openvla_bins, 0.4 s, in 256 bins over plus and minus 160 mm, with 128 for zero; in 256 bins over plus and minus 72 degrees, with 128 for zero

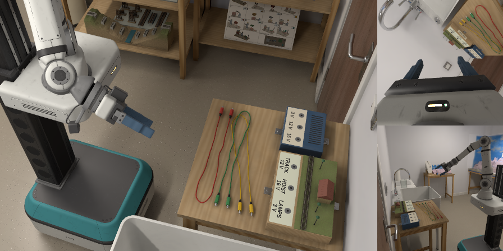R -96 4 1050, 84 49 21, -12 -21 97, 89. Base. Camera 1175, 0 -62 -79

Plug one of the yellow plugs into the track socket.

160 138 152 96 83 109 178 128 128 128
